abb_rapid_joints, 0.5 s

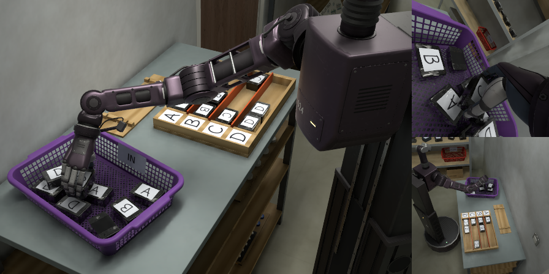R joints 42 29 -25 55 70 -68 -73, 592 -234 96, 14 -6 -99, 43 91 1, 78, tips 13 -7 104, 17 84 105, 3 84 105, -11 84 102, -23 80 90. Torso joints 810. Base. Camera 516 708 924, -20 -77 -61, -97 25 1
MoveAbsJ [42.5,29.3,-24.8,54.7,69.6,-68.1,-73.0], vmax, fine, tool0;
g_MoveTo 78.4;
Set_thumb [13.1,-7.1,103.9];
Set_index [17.3,83.9,105.4];
Set_middle [3.3,83.9,105.1];
Set_ring [-10.6,83.5,102.1];
Set_little [-23.3,80.3,89.7];
Set_torso [810.3];
Set_base [0.0,0.0,0.0];

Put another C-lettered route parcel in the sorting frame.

MoveAbsJ [45.0,34.2,-28.8,63.3,73.1,-71.1,-64.9], vmax, fine, tool0;
g_MoveTo 63.3;
Set_thumb [12.3,10.9,106.0];
Set_index [16.8,74.3,107.1];
Set_middle [3.3,79.7,105.2];
Set_ring [-10.8,78.7,102.8];
Set_little [-23.3,80.5,89.4];
Set_torso [808.4];
Set_base [-0.2,-0.2,0.0];
